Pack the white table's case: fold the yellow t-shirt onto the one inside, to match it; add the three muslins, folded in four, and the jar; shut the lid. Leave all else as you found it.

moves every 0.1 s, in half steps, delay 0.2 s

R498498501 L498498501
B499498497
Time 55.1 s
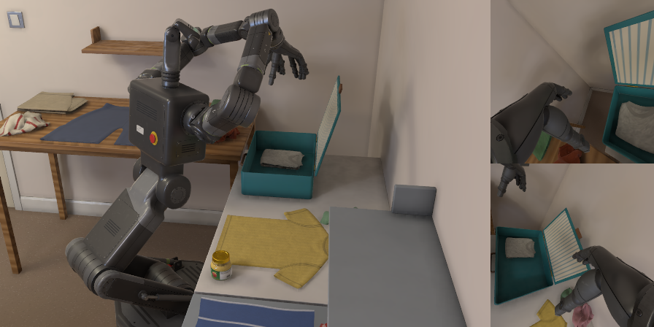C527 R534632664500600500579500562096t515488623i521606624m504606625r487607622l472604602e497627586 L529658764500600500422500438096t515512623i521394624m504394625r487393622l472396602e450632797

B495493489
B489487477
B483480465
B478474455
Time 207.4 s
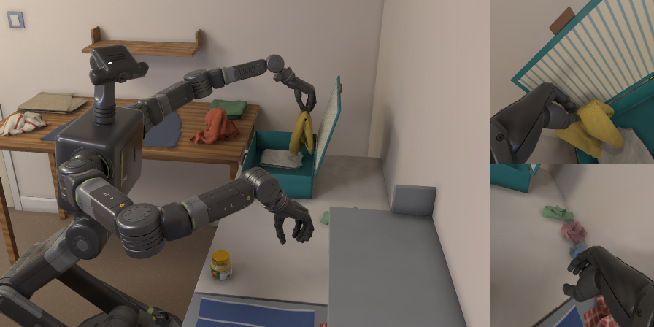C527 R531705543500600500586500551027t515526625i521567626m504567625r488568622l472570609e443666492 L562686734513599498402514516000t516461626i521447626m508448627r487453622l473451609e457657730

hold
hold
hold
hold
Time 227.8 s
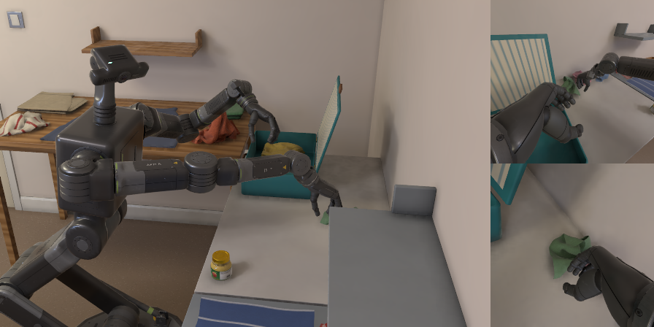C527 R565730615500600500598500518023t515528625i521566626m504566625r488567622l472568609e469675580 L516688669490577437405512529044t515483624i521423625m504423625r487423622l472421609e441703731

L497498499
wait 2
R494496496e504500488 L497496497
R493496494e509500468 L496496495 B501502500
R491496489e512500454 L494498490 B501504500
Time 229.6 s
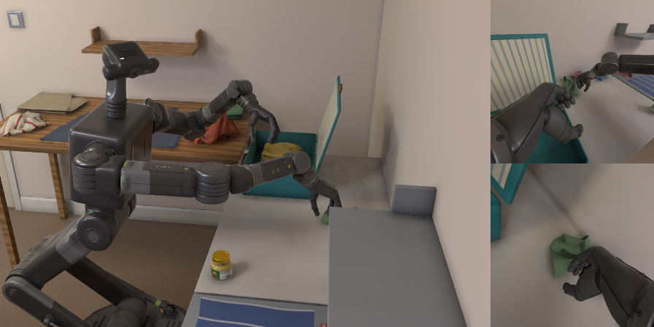C527 R565730615501600500598499518023t515528625i521566626m504566625r488567622l472568609e478674562 L516688669490577437405512529044t515483624i521423625m504423625r487423622l472421609e448704742

R482498473 L482498471 B505515499
R484496472 L484496470500498500500 B504514499
R485498474 L485498474 B504512500
R486496476 L484496476 B504511500
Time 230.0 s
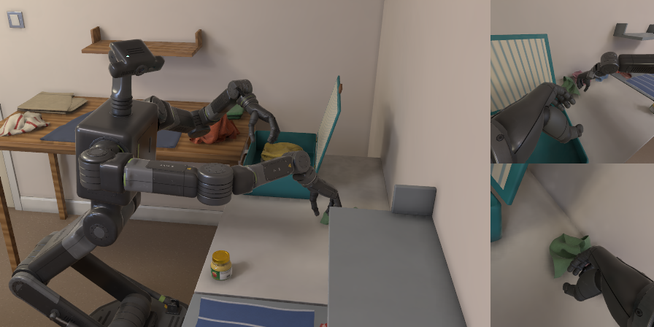C527 R565730615501600500598499518023t515528625i521566626m504566625r488567622l472568609e480673559 L516688669490577437405512529044t515483624i521423625m504423625r487423622l472421609e452704747

R487498479e497494482 L487498479 B503510500
R491498484 L491498482 B502509499
R491496489 L490496487 B502507499
R494496490 L492496490 B502504500
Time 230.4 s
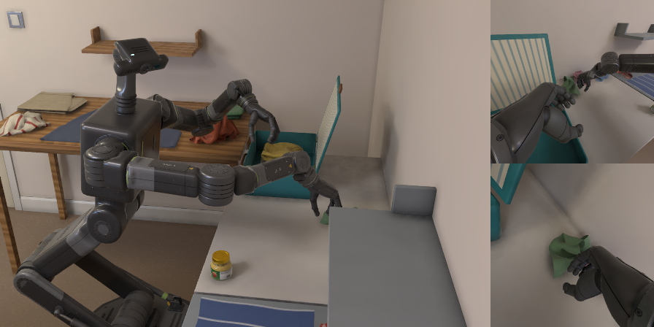C527 R565730615500600500598500518023t515528625i521566626m504566625r488567622l472568609e481673558 L516688669490577437405512529044t515483624i521423625m504423625r487423622l472421609e455704751

B501502500
hold
hold
hold
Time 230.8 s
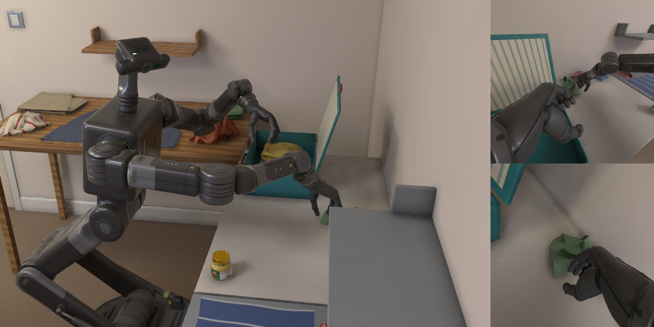C527 R565730615500600500598500518023t515528625i521566626m504566625r488567622l472568609e482672558 L516688669490577437405512529044t515483624i521423625m504423625r487423622l472421609e457705752

L497498499
hold
hold
R508508520500502500500
R518516538500504500500
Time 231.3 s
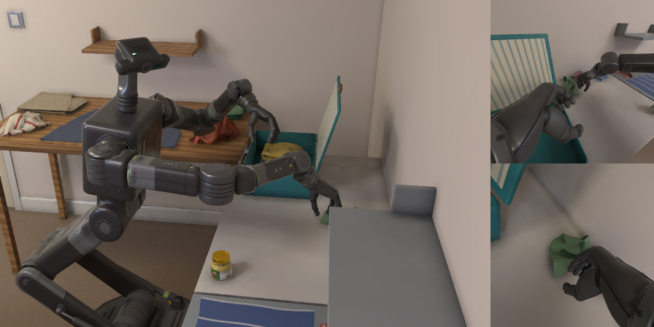C527 R565730615500600500598500518023t515528625i521566626m504566625r488567622l472568609e482672558 L516688669490577437405512529044t515483624i521423625m504423625r487423622l472421609e457705752

R515514537
R506504515
hold
hold
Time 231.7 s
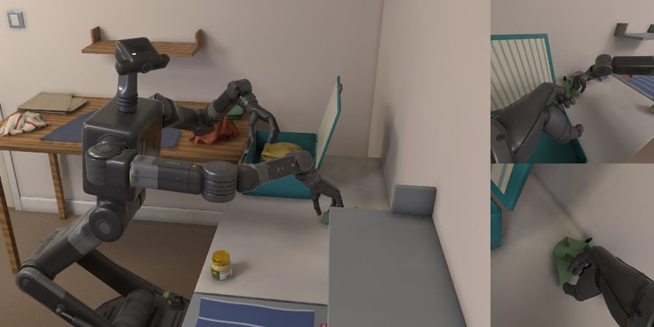C527 R567732621500600500599500516023t515528625i521566626m504566625r488567622l472568609e483674566 L516688669490577437405512529044t515483624i521423625m504423625r487423622l472421609e457705752

hold
hold
hold
R499498498
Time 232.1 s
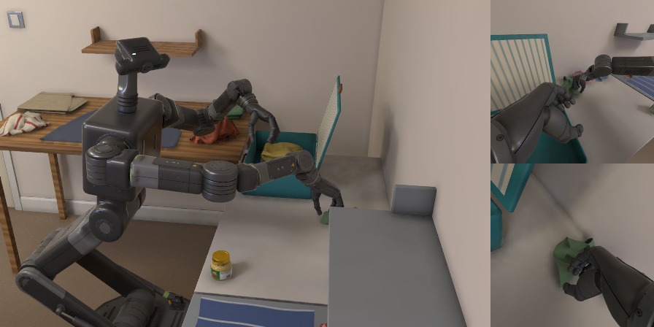C527 R568732621500600500599500516023t515528625i521566626m504566625r488567622l472568609e483674566 L516688669490577437405512529044t515483624i521423625m504423625r487423622l472421609e457705752

hold
hold
hold
R499516498
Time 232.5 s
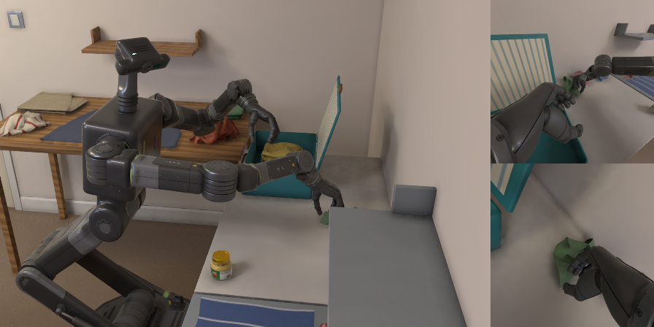C527 R568732621500600500599500516023t515528625i521566626m504566625r488567622l472568609e483674566 L516688669490577437405512529044t515483624i521423625m504423625r487423622l472421609e457705752

R499532498
R499538498501500502500
R500526500
R499514498
R497508499
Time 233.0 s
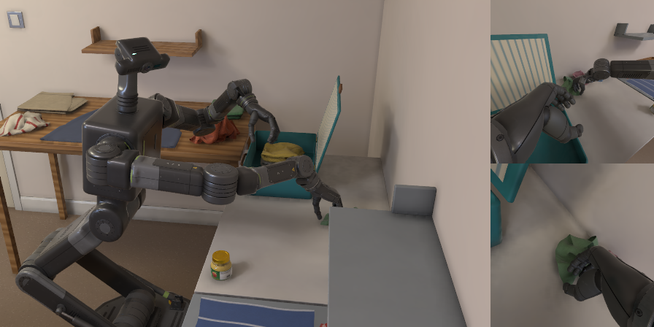C527 R568737621500600500599500516023t515528625i521566626m504566625r488567622l472568609e483677567 L516688669490577437405512529044t515483624i521423625m504423625r487423622l472421609e457705752

hold
R497502499
hold
hold
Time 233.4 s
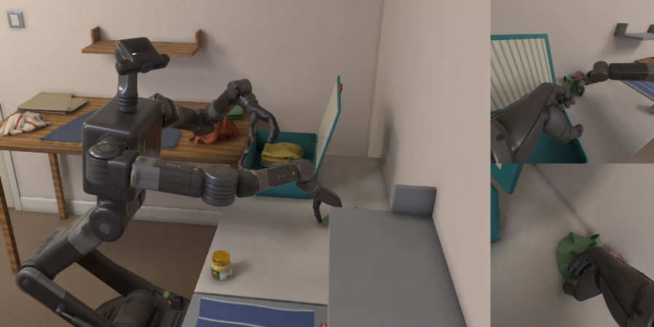C527 R568740621500600500599500516023t515528625i521566626m504566625r488567622l472568609e483679568 L516688669490577437405512529044t515483624i521423625m504423625r487423622l472421609e457705752

Rt500506500i500494500m500495500r500495500l501494500
hold
R499500498t500507499i500494499m500495500r500495500l500494500
Rt500507499i500494500m500495500r500495500l500494500
Ri500495500m500495500r500495500l500494500
Rt500504500i500495500m500496500r500495500l500494500
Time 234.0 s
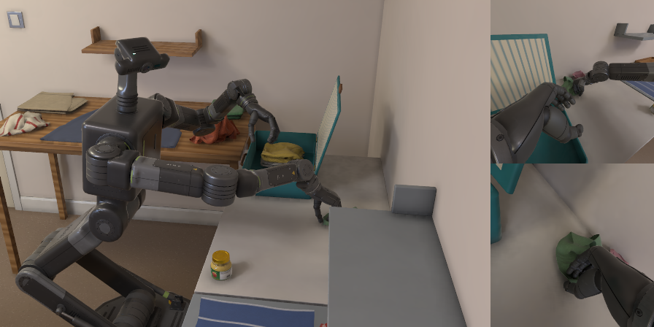C527 R568740621499600500599501516013t515532625i521560625m504561625r488562622l473562609e483679568 L516688669490577437405512529044t515483624i521423625m504423625r487423622l472421609e457705752

Rt500504500i500494500m500495500r500495500l500494500
Rt500504500i500495500m500496500r500495500l500494500
Rt500504500i500494499m500495500r500494500l500494500
Rt500505500i500494498m500495500r500494500
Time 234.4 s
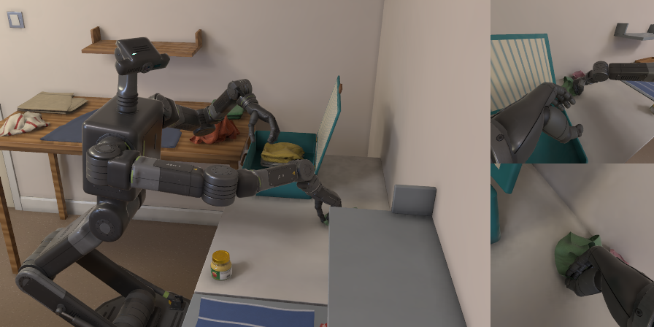C527 R569740621500600500599500516001t515538624i521554626m504555625r488555622l472554610e483679568 L516688669490577437405512529044t515483624i521423625m504423625r487423622l472421609e457705752

Rt500506500m500495500r500495500
Rt500504499i499496499m500499500
Rt502519492i498488495m501495497
Rt504534484i497480491m501491495
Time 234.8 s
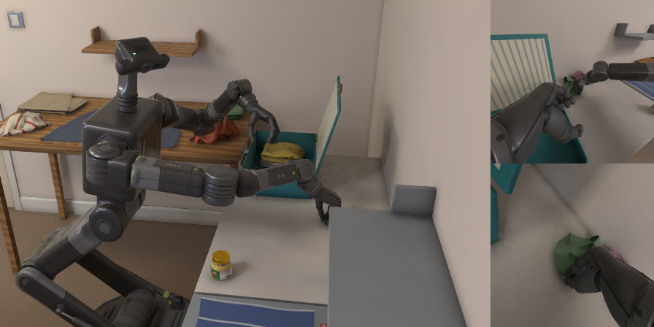C527 R569739621500600500599500516000t515539626i522551626m504551626r487548622l472549610e483679568 L516688669490577437405512529044t515483624i521423625m504423625r487423622l472421609e457705752

Rt506543475i497475487m501488493
hold
Ri496477488
hold
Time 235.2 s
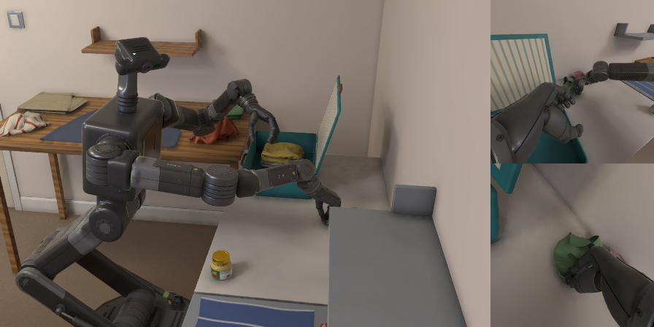C527 R568740621500600500599500516000t515541625i522549625m504551625r488547622l472549610e483679568 L516688669490577437405512529044t515483624i521423625m504423625r487423622l472421609e457705752

hold
R498500501
R500500500
hold
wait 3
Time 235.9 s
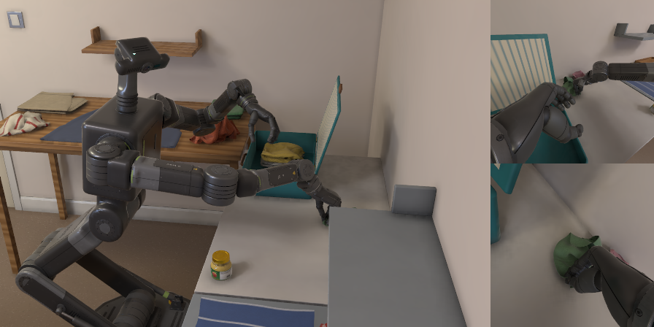C527 R569740621500600500599500516000t515542625i522549625m504551625r488547622l472549610e483679569 L516688669490577437405512529044t515483624i521423625m504423625r487423622l472421609e457705752

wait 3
R495486498
R492474497
R492464497
R490462496e501476487
R490460496e501474487
R491464495e500478489
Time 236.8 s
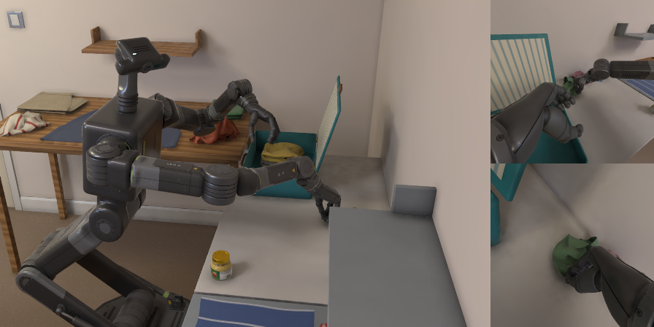C527 R568736621499600500599501516000t515542625i522549625m504551625r488547622l472549610e483677567 L516688669490577437405512529044t515483624i521423625m504423625r487423622l472421609e457705752

R495476498
hold
hold
R497498499
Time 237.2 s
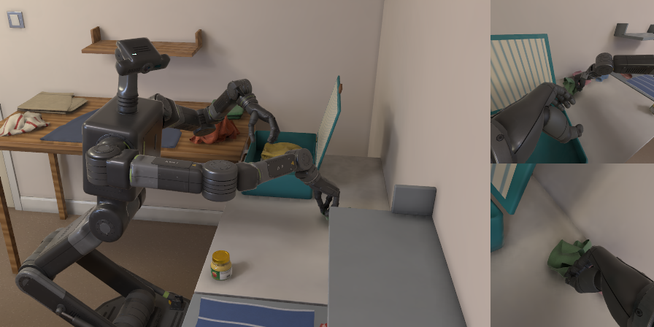C527 R567730620500600500599500516000t515542625i522549625m504551625r488547622l472549610e483673564 L516688669490577437405512529044t515483624i521423625m504423625r487423622l472421609e457705752

hold
hold
R493474492500502500500
R484440483500504500500
R477408475501506497500
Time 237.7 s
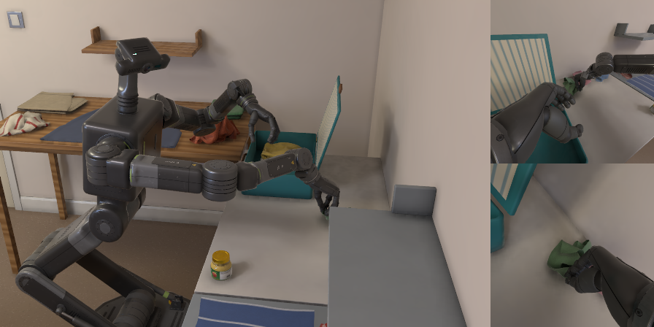C527 R567730620499600500599501516000t515542625i522549625m504551625r488547622l472549610e483673564 L516688669490577437405512529044t515483624i521423625m504423625r487423622l472421609e457705752

R472402473e491446461
R470404473499506498500e488444464
R468406474499506498500e483446464
R463412472500506496500
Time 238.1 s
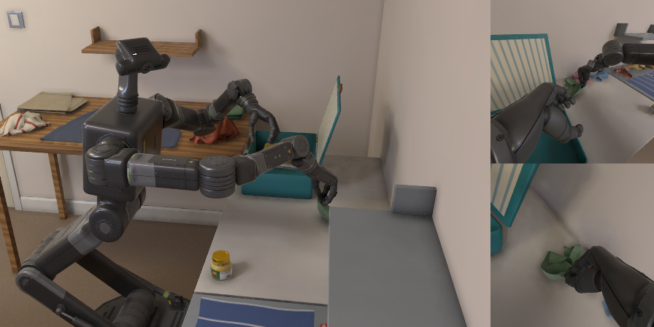C527 R563716617501600501599499513000t515542625i522549625m504551625r488547622l472549610e481666557 L516688669490577437405512529044t515483624i521423625m504423625r487423622l472421609e457705752

R457410468501506491500
R452414467502506488500
R448414467501508487500
R446416468501508487500e465456451
